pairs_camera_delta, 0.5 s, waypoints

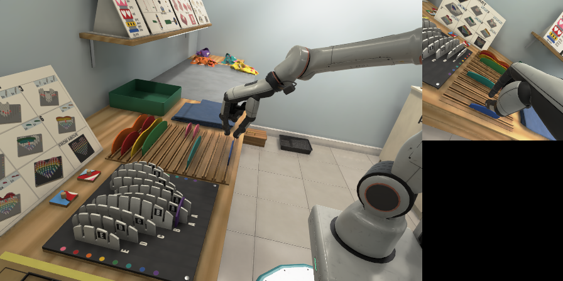R 70 -30 859, -21 86 46, -94 -30 14, 0, tips 22 52 177, 23 81 178, 9 62 105, -14 57 94, -30 55 84. Base. Camera 1302, 12 -88 -46

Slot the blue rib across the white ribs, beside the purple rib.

position x=+10 y=+13 z=+39 rotation rx=+0.5 ry=+0.4 rz=-0.4 thumb thumb_x=+0 thumb_y=+1 thumb_z=+0 index index_x=-1 index_y=+1 index_z=-1 middle middle_x=+0 middle_y=+0 middle_z=+0 ring ring_x=+0 ring_y=+0 ring_z=+0 little little_x=+1 little_y=-1 little_z=-1 | base forward=+0 left=+0 turn_left=+0.0
